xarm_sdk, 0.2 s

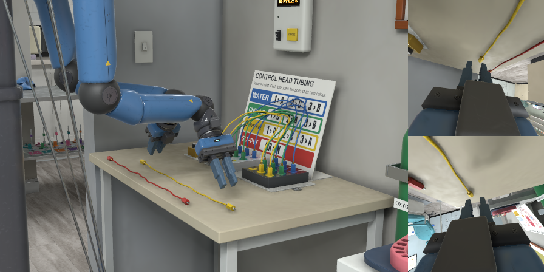R 387 -299 61, 0 -64 -77, 99 -10 8, 20. L 386 141 62, 0 64 -77, -99 -10 -8, 20. Base. Camera -380 -1514 466, 49 85 -20, 87 -50 1
right.set_servo_cartesian([386.9, -299.5, 61.4, 174.1, 39.7, 80.7])
right.set_gripper_position(182)
left.set_servo_cartesian([386.4, 140.6, 62.0, -173.8, 39.5, -80.4])
left.set_gripper_position(184)
base.move(0.0, 0.0, 0.0)

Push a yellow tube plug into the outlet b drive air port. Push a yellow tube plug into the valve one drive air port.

right.set_servo_cartesian([374.5, -304.2, 52.4, 177.7, 45.6, 87.1])
left.set_servo_cartesian([373.7, 149.3, 52.8, -177.5, 45.8, -86.4])
base.move(0.1, 0.0, 0.0)
